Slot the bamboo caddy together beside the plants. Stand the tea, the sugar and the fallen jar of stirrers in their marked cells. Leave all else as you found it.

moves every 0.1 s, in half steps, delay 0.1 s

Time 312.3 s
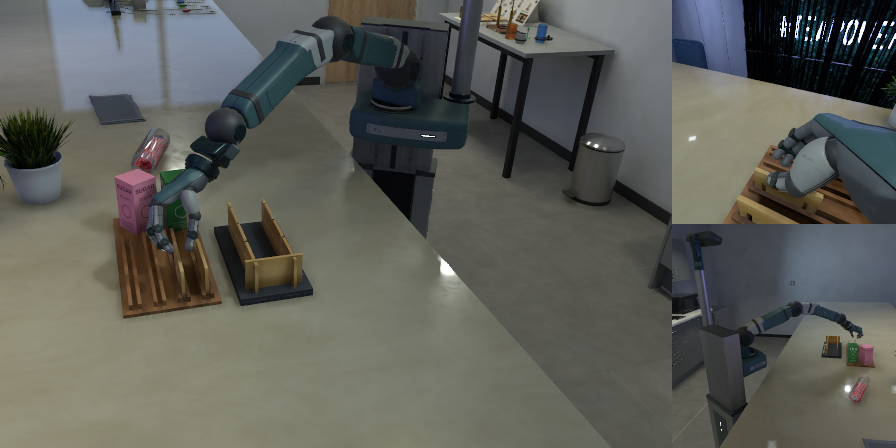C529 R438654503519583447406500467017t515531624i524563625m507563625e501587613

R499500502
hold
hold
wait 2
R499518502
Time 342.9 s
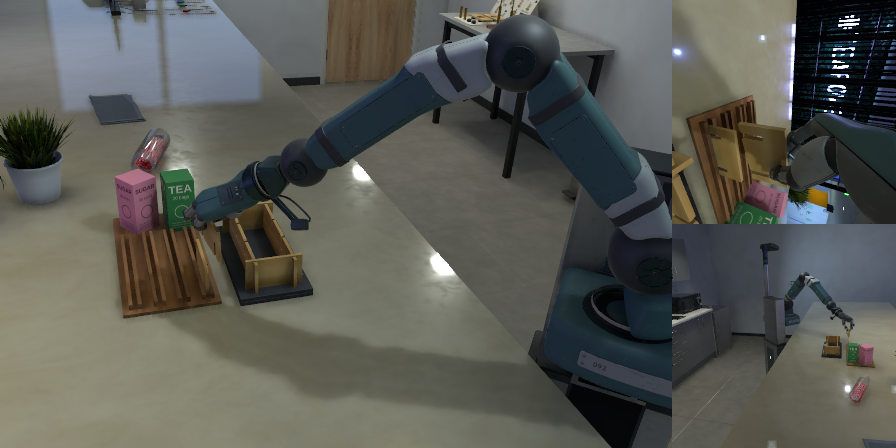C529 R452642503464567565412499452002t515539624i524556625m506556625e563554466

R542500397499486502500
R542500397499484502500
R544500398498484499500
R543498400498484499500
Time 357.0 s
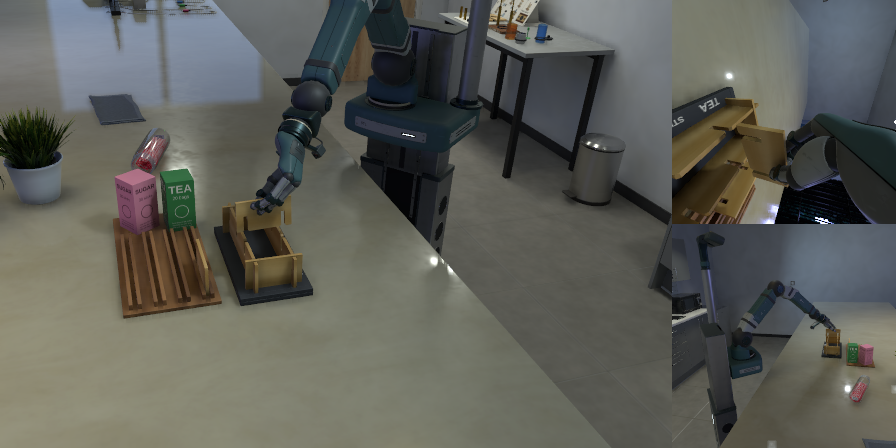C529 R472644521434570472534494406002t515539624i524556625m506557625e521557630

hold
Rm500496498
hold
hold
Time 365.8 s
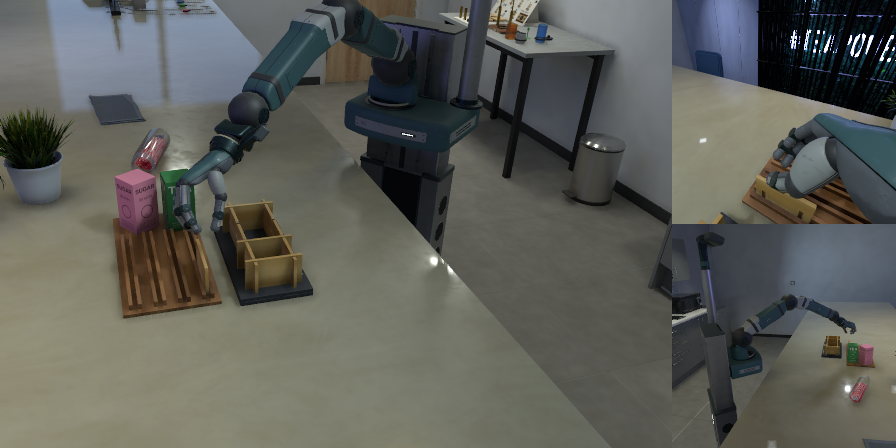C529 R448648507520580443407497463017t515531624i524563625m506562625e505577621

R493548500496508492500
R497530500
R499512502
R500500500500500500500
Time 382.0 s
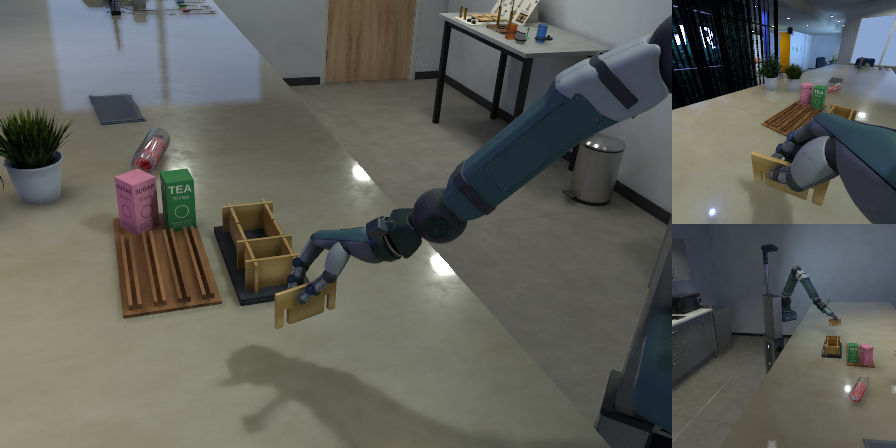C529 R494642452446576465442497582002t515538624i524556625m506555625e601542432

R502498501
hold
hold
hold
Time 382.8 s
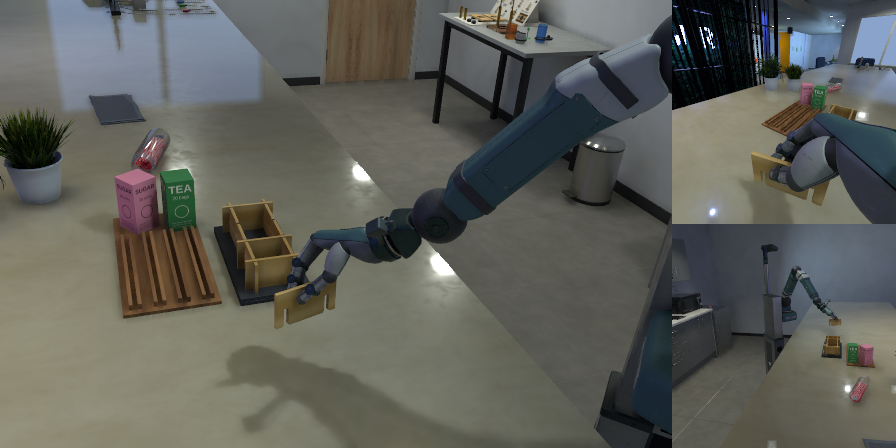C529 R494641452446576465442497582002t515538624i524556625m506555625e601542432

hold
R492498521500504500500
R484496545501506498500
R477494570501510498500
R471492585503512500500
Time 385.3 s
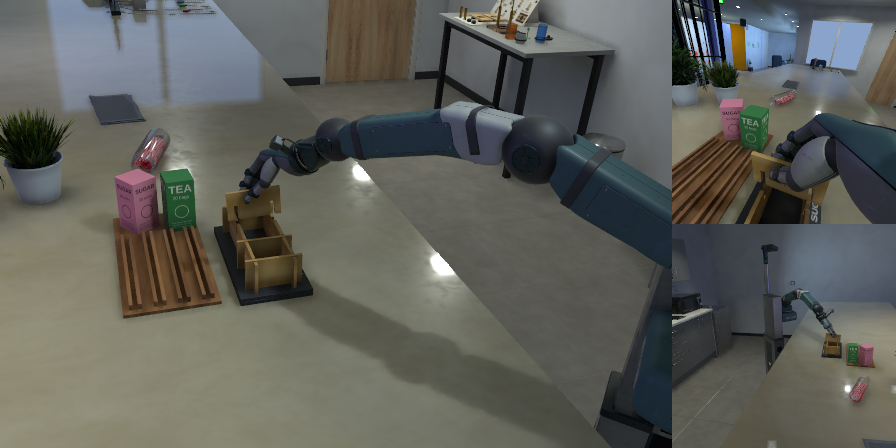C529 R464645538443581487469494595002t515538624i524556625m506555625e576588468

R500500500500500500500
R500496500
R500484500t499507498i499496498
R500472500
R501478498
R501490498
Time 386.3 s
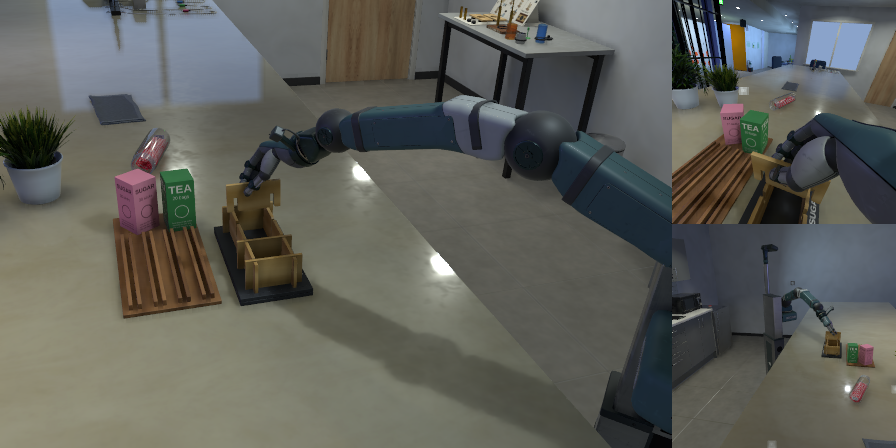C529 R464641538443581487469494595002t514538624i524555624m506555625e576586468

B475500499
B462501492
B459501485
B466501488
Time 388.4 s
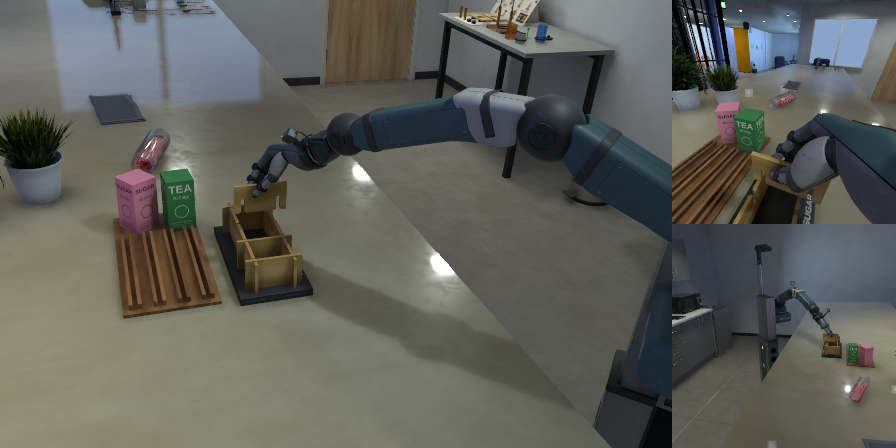C529 R467644541441578482467496594002t515538624i524555625m506555625e583583479

hold
hold
hold
R500502500498500499500
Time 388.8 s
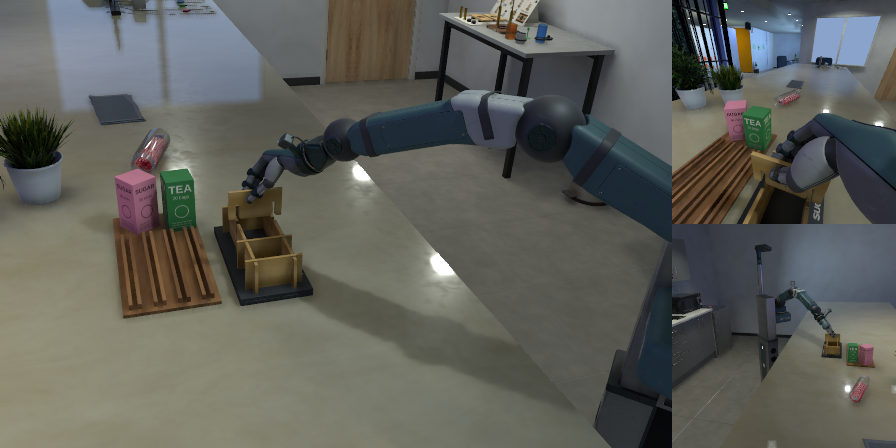C529 R466645538440578481466496594002t515538624i524555625m506555625e582583478

R500504500495502496500
R500508500494502498500
R500510500495502496500
R501510498
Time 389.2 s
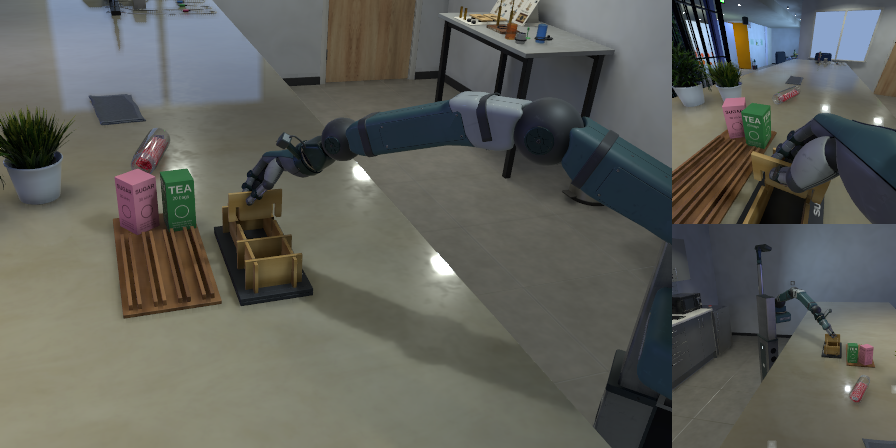C529 R466647538441578480467499594002t515538624i524555625m506555625e582584478

R501510498
R500510500
R500510500
R500510500
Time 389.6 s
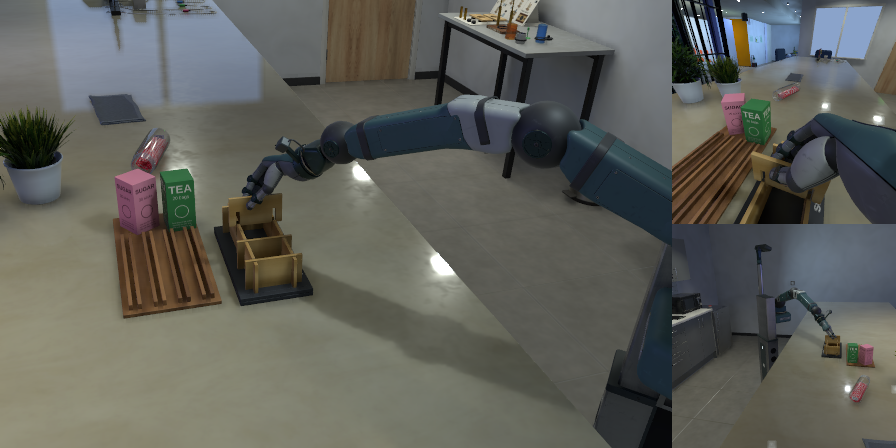C529 R466649538442579479467500594002t515538624i524555625m506555625e581585478

R500512500
R500512500t502507498i499497499
R500510500
R500510500
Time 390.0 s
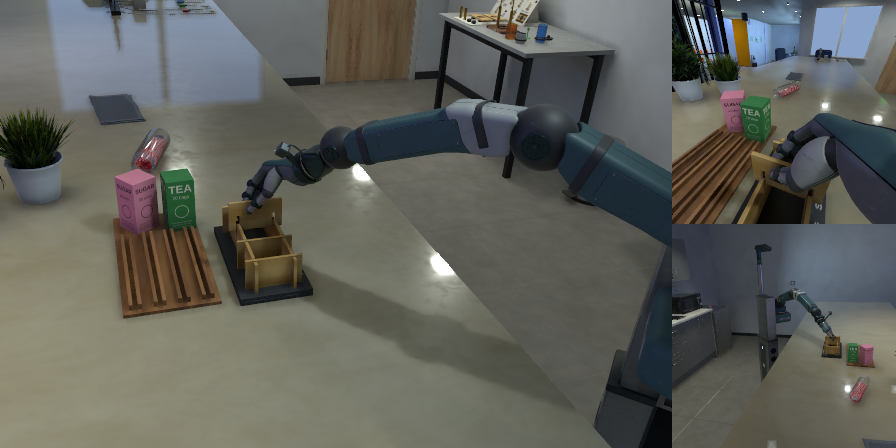C529 R465651538442579479467500594002t515538624i523555625m506555625e581587478

R501510498
R500510500
R500510500
R500512500
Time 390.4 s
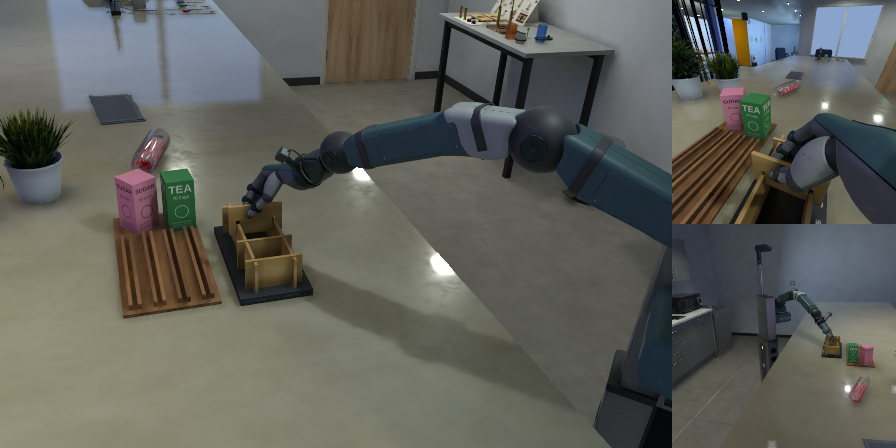C529 R465653538442579479467500594002t515538624i523555625m506555625e580588479

R500512500
R500512500
R500510500
R501510498
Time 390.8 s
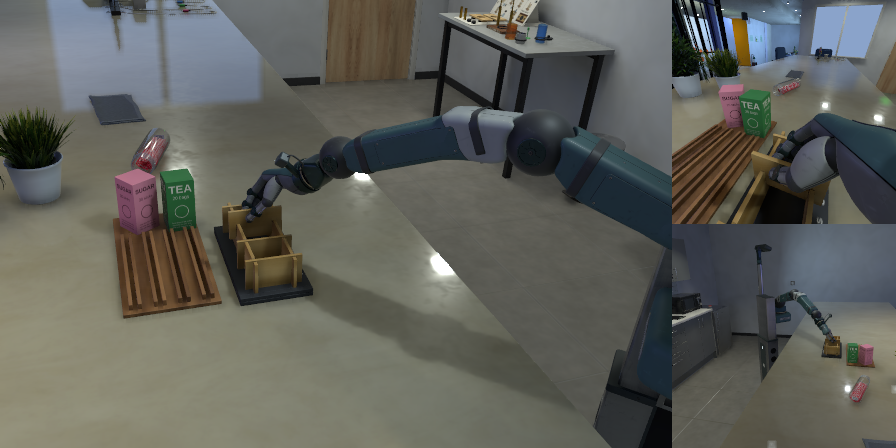C529 R465656538442579479467500594002t515538624i523555625m506555625e580589479

R501510498
R500512500t500507498
R500512500
R500510500
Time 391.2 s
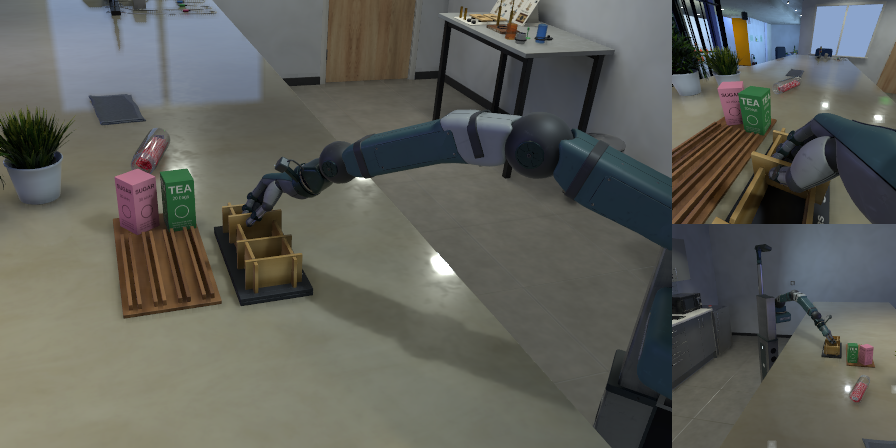C529 R465658538442579479467500594002t515538624i523555625m506555625e580590479

R500510500
R500510500
R500510500
R500510500
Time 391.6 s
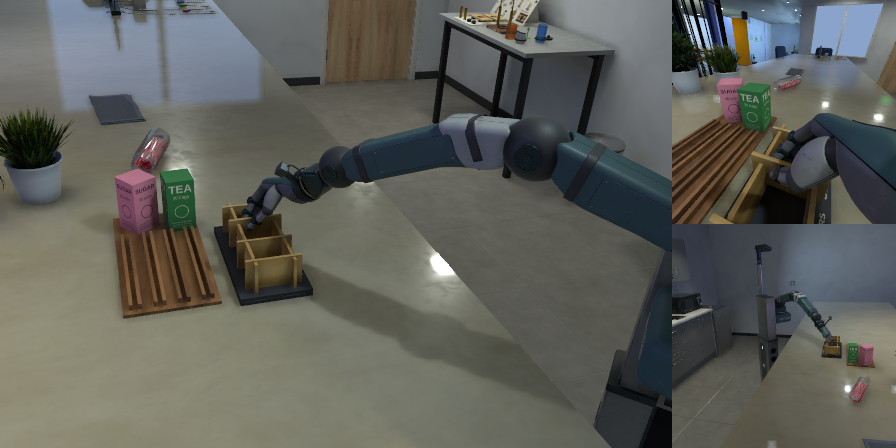C529 R465661538442579479467500594002t515538624i523555625m506555625e579591479

R500510500
R500508500
hold
hold
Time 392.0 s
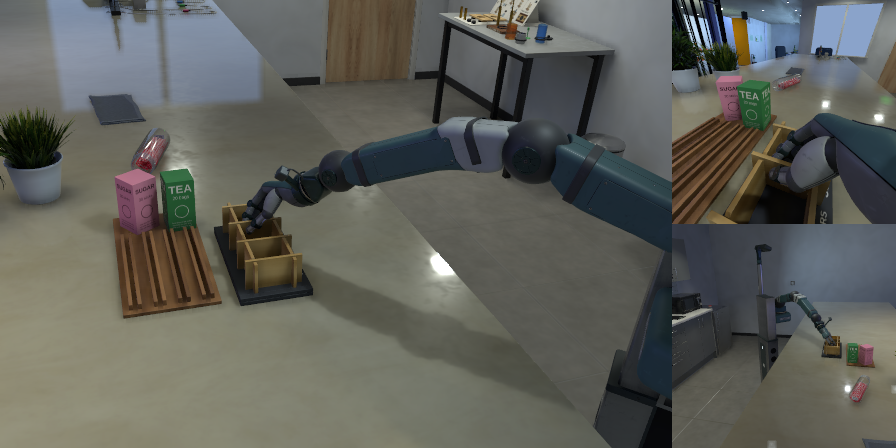C529 R465662538442579479467500594002t515538624i523555625m506555625e579592480

R500500500t501515495i499493497m500492496
R500498500t501516494
Rt500505499i500498500m500497499
Rt500498500i500502500m499501500
Rt500496500i500504500m500504500
Rt500495500i500505500m500505500
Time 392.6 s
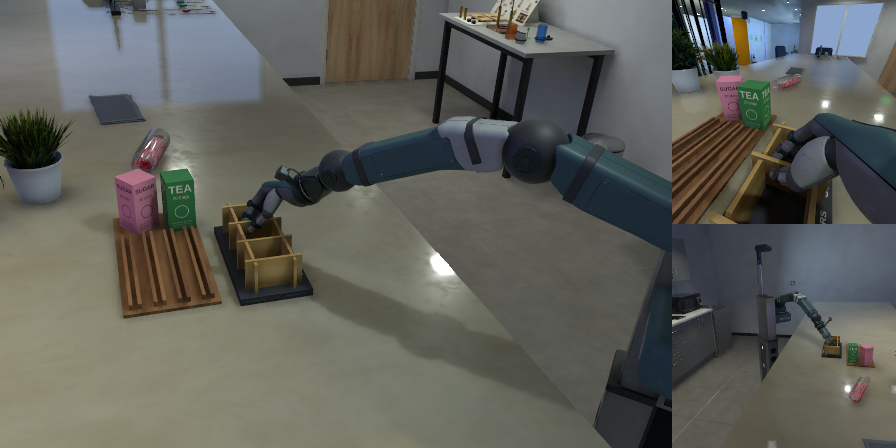C529 R465662538442579479467500594003t515538624i524556625m506555625e579592480

Rm500504500
Rm500503500
Rm500502500
R500496500t500499500i500501500
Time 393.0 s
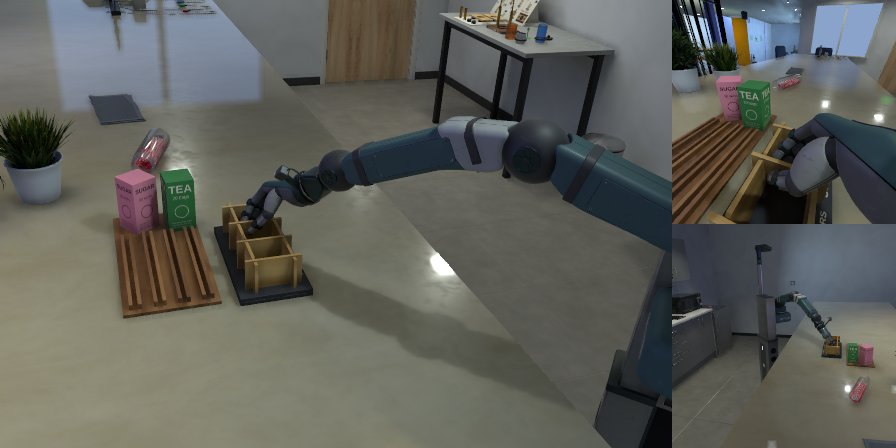C529 R465662538442579479467500594013t515533624i524560625m506560625e579592480

R500480500
R500464500
R500458500
R500462500
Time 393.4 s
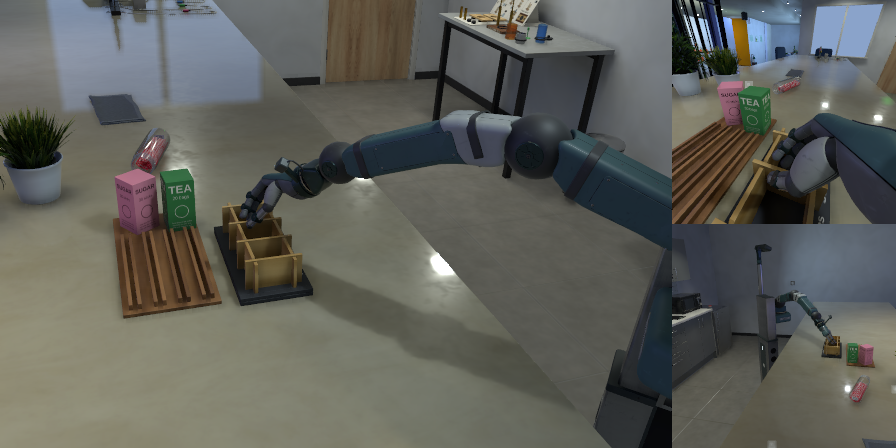C529 R465657538442579479467500594014t515532624i524561625m506561625e580590479

R500476500
hold
hold
hold
R507492515498506506500t500488500i500513500m500512500
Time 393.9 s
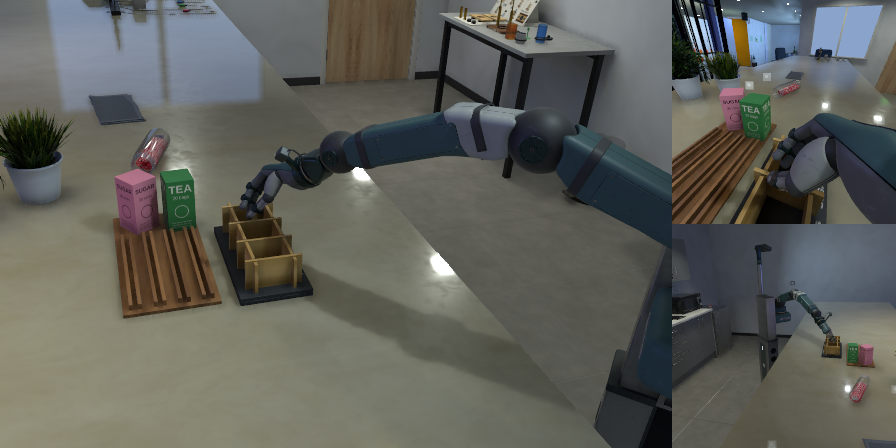C529 R465653538442579479467500594014t515532624i524561625m506561625e580588479

R513482529497510510500t500476500i500524500m500520500
R523472546498516516500t500471500i500529500m500525501
R528466557496518519500i500520500m500521500
R529464563496520522500
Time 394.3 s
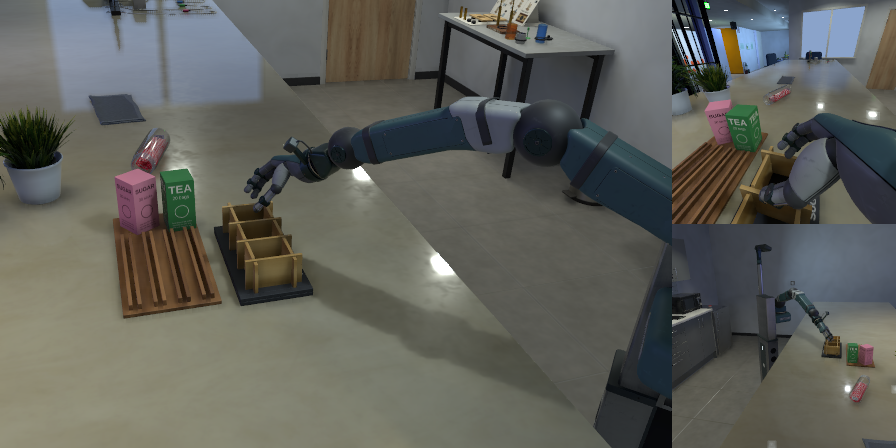C529 R469648547432572484477500597068t515505625i524590625m506586626e583585481

R529462566495520524500
R530464564495520524500
R530466561496518522500
R524472549497514518500
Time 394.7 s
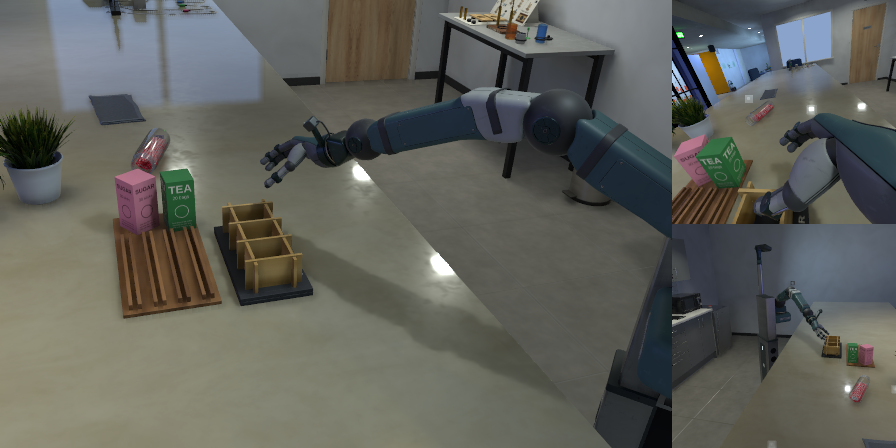C529 R474640559421560492489500599076t515501624i524592625m506592625e586583484

R516480536498510513500
R509490519500506507500
R504496508
hold
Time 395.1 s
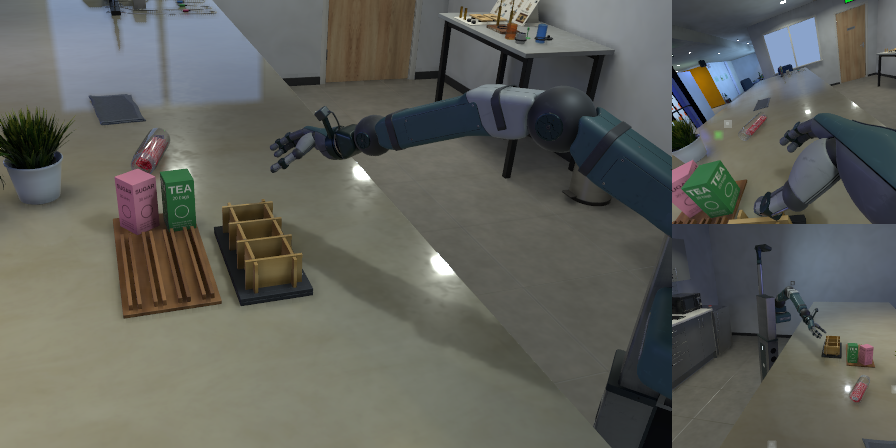C529 R476637565416554496495500600076t515501624i524592625m506592625e589582486

hold
hold
B500500504
B500500512
B501500522
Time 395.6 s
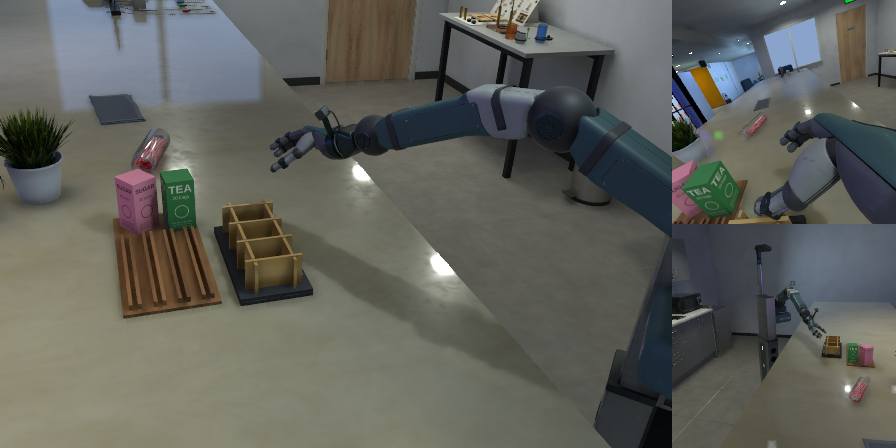C529 R476637564416554495495500600076t515501624i524592625m506592625e589582486

R500500497 B501500531
B500500538
R500500497500500500500 B500500546
B500500554
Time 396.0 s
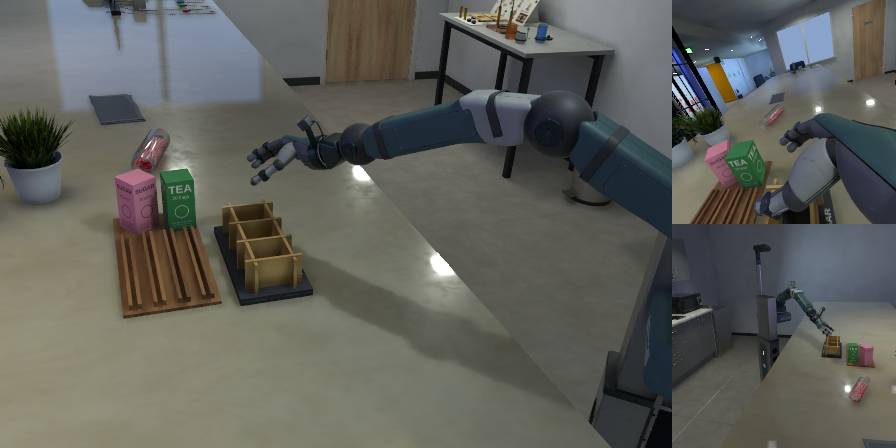C529 R464637542417554486483500599076t515501624i524592625m506592625e585582478

B499500561
B499500566
B499500573
R501500498 B499500577
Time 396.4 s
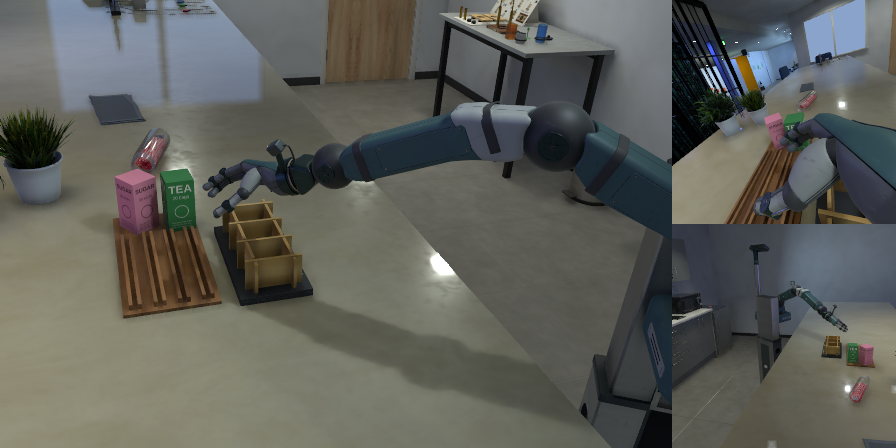C529 R451637510420554472467500594076t515501624i524592625m506592625e582582467

R500500497 B499500580
B499500582
R500498500 B499500584
B499500585
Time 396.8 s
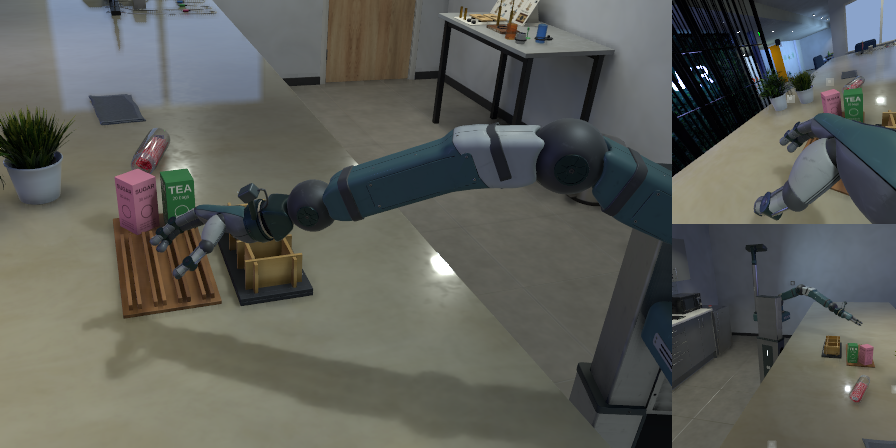C529 R443637460429554454446500584076t515501624i524592625m506592625e580582450

B499500585
R501500498 B499500583
B499501582
B499501579
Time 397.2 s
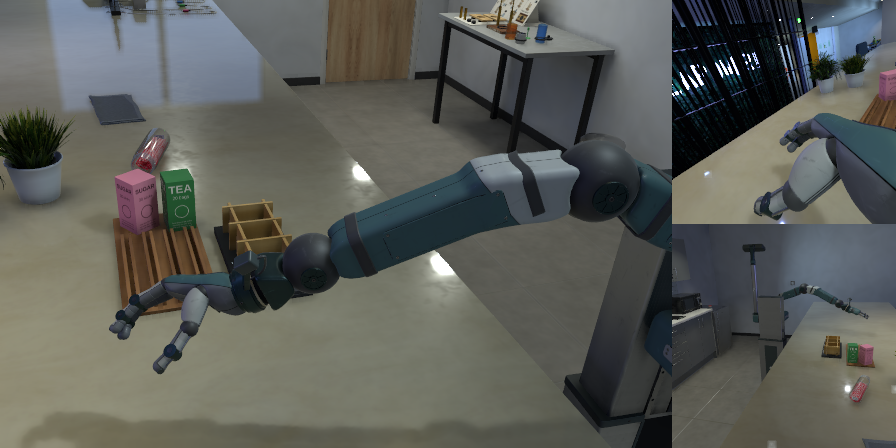C529 R447637407443554438427500568076t515501624i524592625m506592625e582582431

R500500500 B499501575
B499501569
B499501564
B499501557
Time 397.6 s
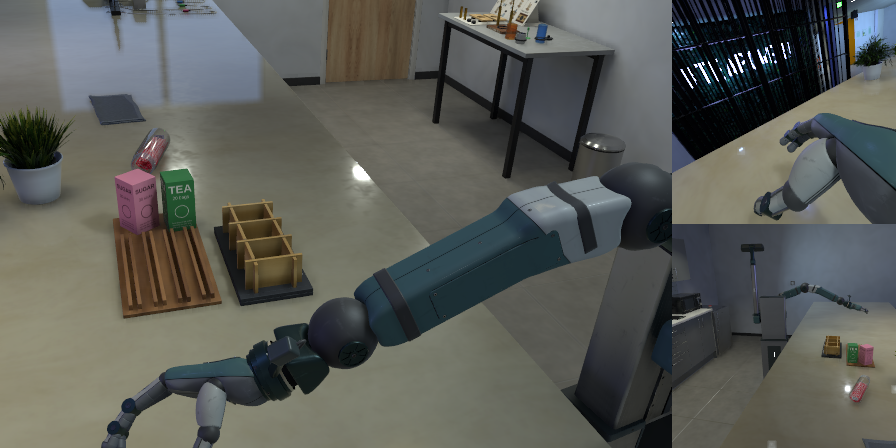C529 R461637363457554427414500551076t515501624i524592625m506592625e588582415

R500500500 B499501551
B499501543
R499500502 B499501535
B499501526
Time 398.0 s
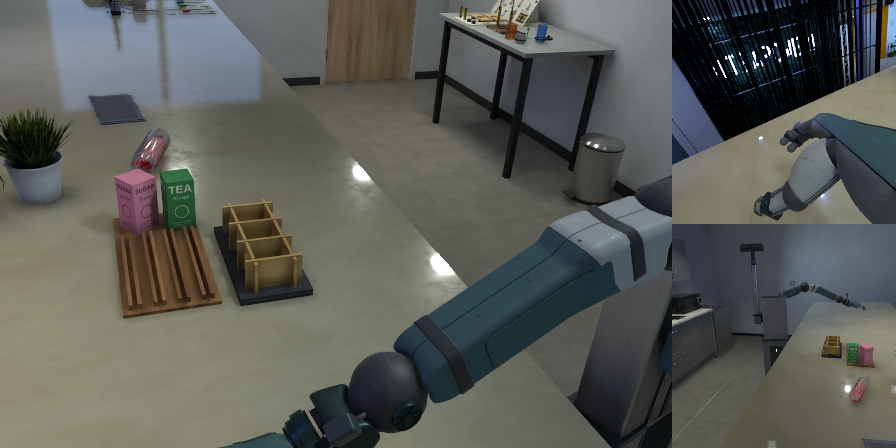C529 R476637336468554422408500538076t515501624i524592625m506592625e594582405

R500498503 B499501517
R500498503 B499501509
B497501499
R500500500 B491501487
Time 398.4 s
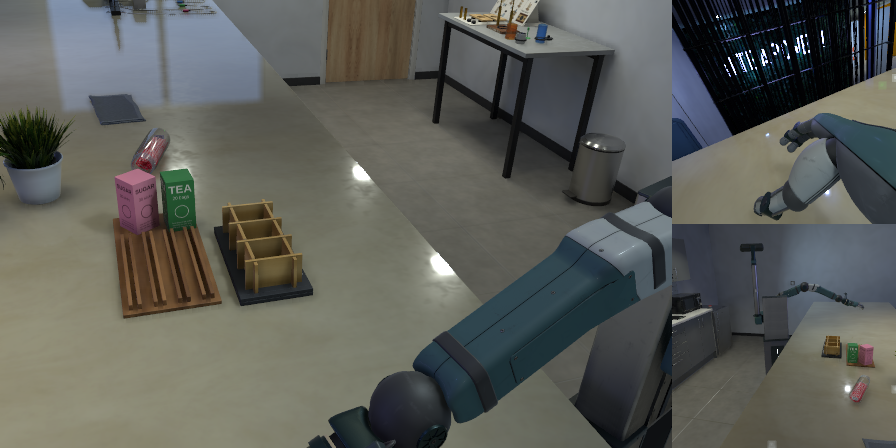C529 R480637329471554421406500534076t515501624i524592625m506592625e597582402

B483502476
R496500505 B475502468
R496500505 B467502463
B461502456
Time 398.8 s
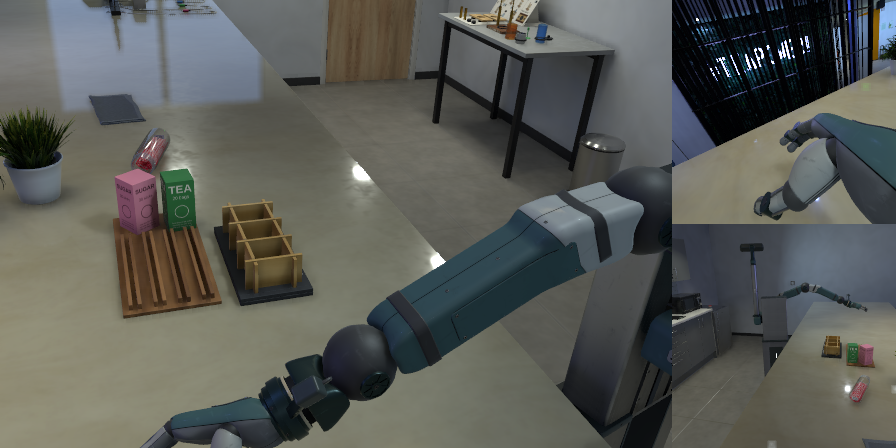C529 R464637355463554424410500544076t515501624i524592625m506592625e589582413

B456502447
R499500504 B451503439
B448503432
B446503428
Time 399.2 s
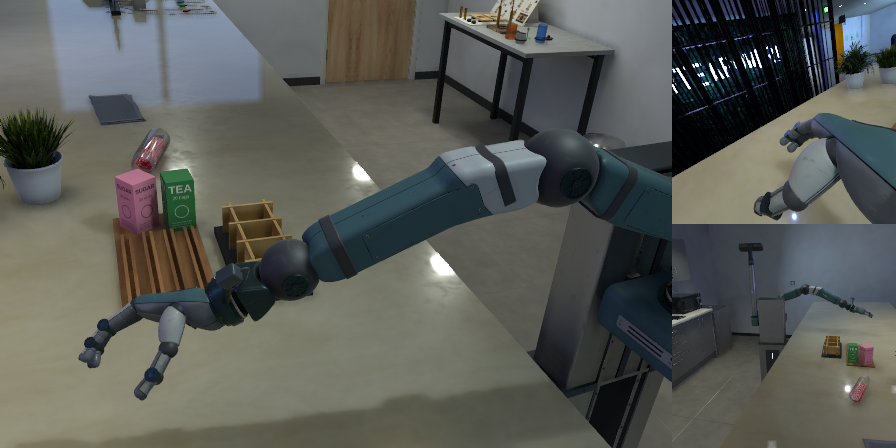C529 R436637418447554434422500563076t515501624i524592625m506592625e569582450

R502498501 B446503427
B446503426
B447503428
B450502432
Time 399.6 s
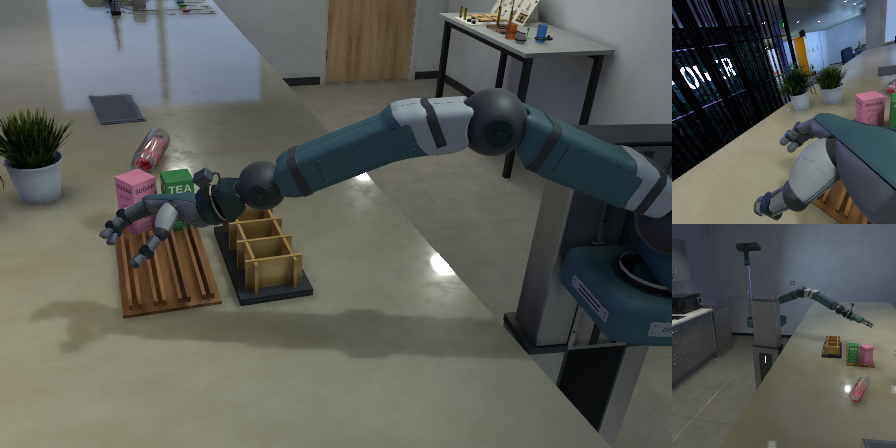C529 R422637489434554448438500579076t515501624i524592625m506592625e560582489

B454502437
B460501443
B466501451
B473500461
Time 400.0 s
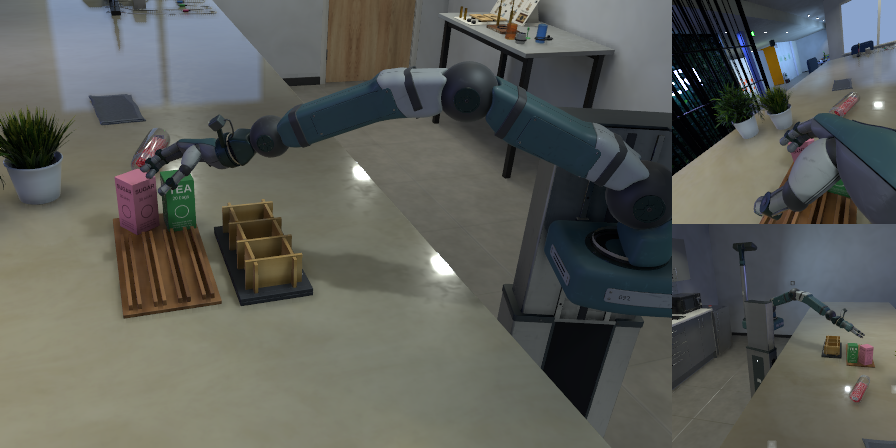C529 R423637539426554459451500587076t515501624i524592625m506592625e558582514

R500500497 B480500472
B489500483
R499500494
hold
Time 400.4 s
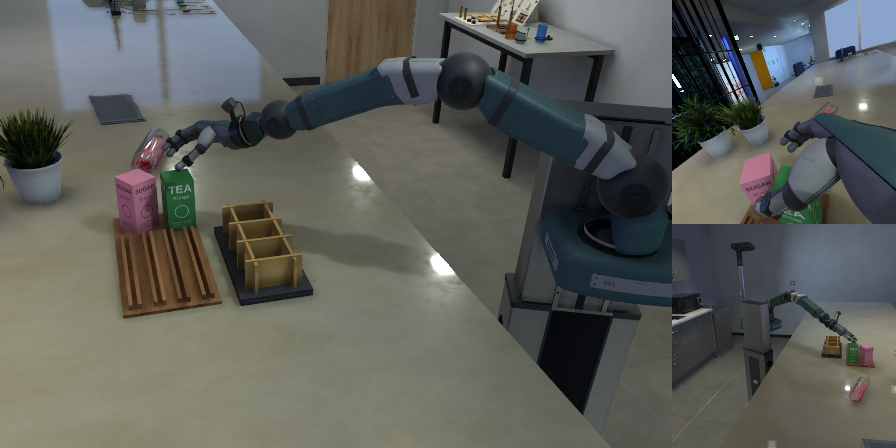C529 R425637561424554464457500590076t515501624i524592625m506592625e559582530

hold
hold
hold
hold
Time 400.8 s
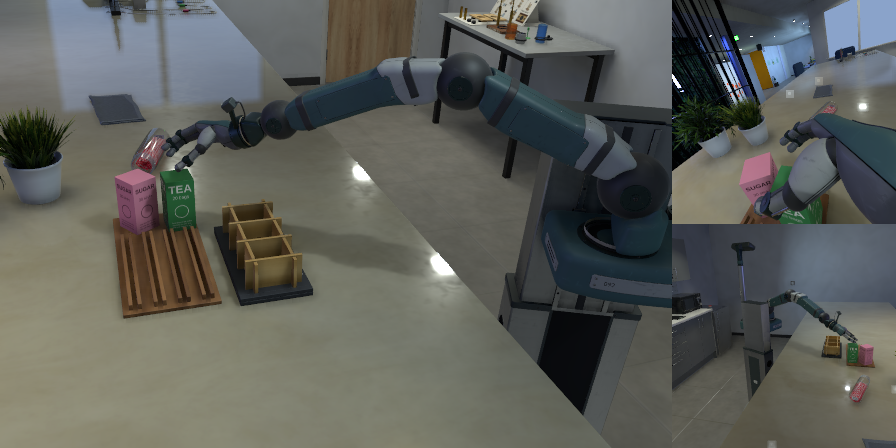C529 R425637561424554464458500591076t515501624i524592625m506592625e559582530

R501498498
hold
hold
hold
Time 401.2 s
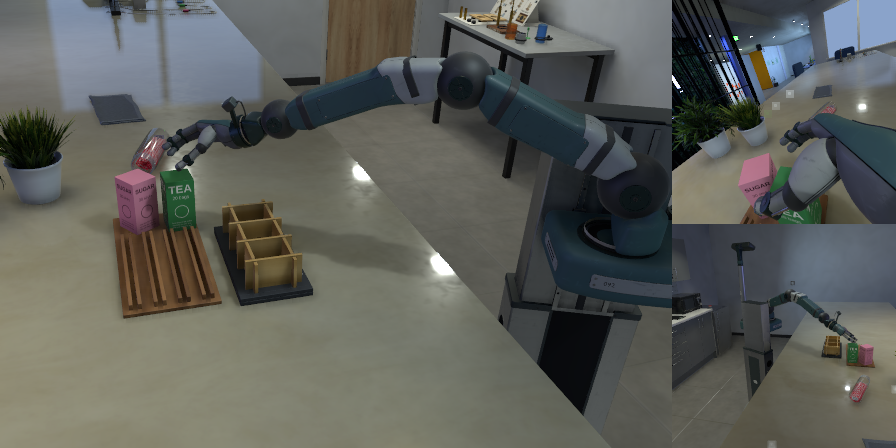C529 R425637561424554464458500591076t515501624i524592625m506592625e559582530

R499522504499502502500
R499544509498502506500
R499556509
R499556504499502502500
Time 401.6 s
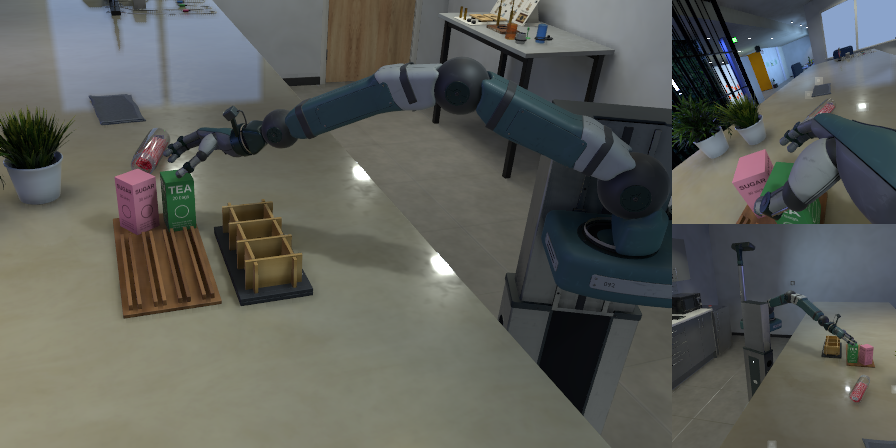C529 R425643562422552465459500591076t515501624i524592625m506592625e558584531

R500550503
R502542501
R500526500
R500508500
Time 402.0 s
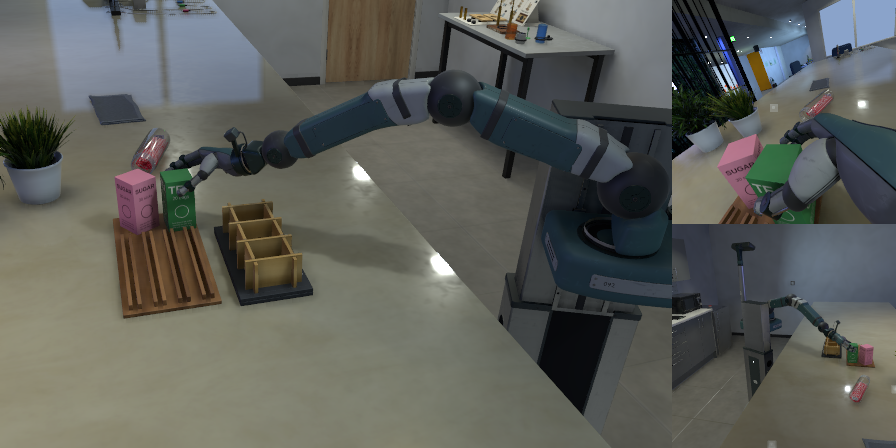C529 R425653562422551465459500591076t515501624i524592625m506592625e556591532

hold
Rt500505500i500495500m500495500
hold
Rt500505500i500495500m500495500
Rt500505500i500495500m500495500
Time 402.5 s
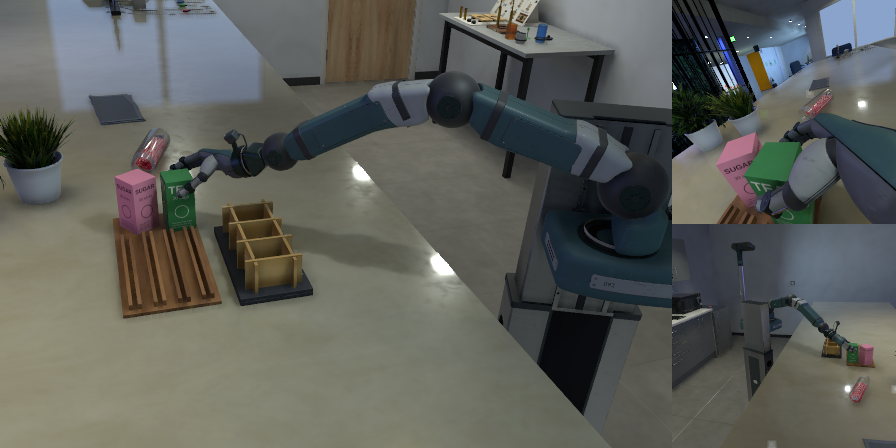C529 R425653562422551465459500591069t515504624i524589625m506589625e556591532

Rt500505500i500495500m500495500
Ri500495500m500495500
Rt500504500i500495500m500495500
Rt500504500i500495500m500495500
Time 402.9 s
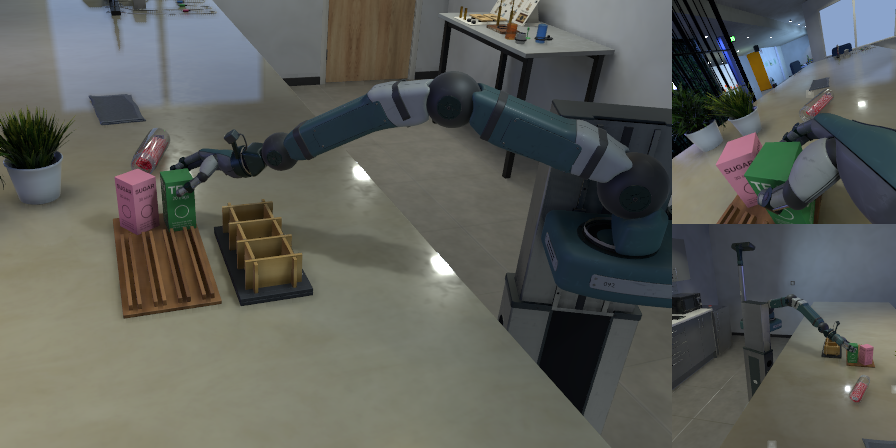C529 R425653562422551465459500591058t515510624i524582625m506582625e556591532

Rt500499500i500495500m500495500
Rt500502500i500499500m500499500
Rt501507500i500499500m500499500
Rt501512499i500498499m500498499
hold
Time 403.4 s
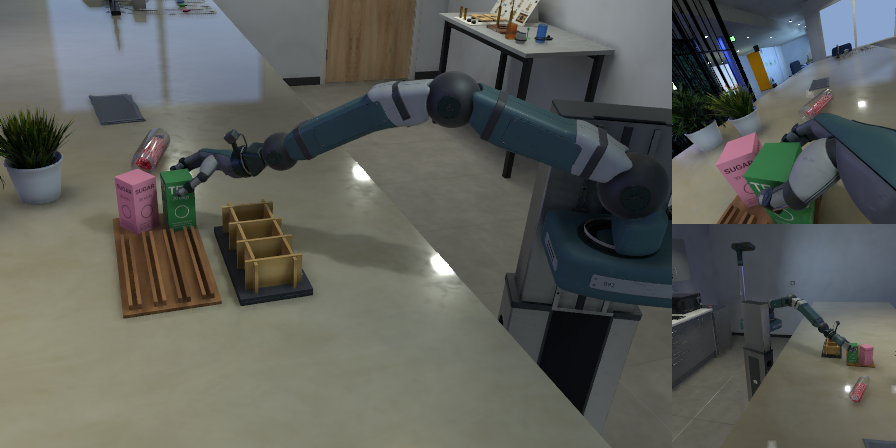C529 R425653562422551465459500591055t515510624i524580625m506580625e556591532

Rt500510499i499494500m500495499
Rm500494499
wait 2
R503480500
R507460500
